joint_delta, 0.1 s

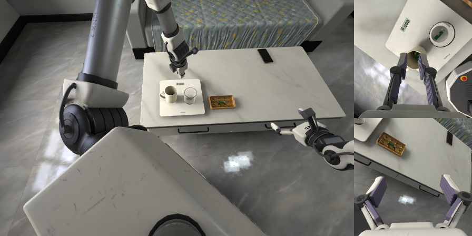R joints 128 -2 123 133 -50 -26, 572 -116 826, 56 56 -61, 83 -36 43, 96. L joints 128 25 115 62 20 80, 528 401 742, 28 17 -95, -21 -95 -24, 22. Torso joints 547. Camera 102 42 1338, 32 29 -90, 67 -75 0

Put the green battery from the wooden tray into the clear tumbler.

R500501500498499500500 L443428438440394544500
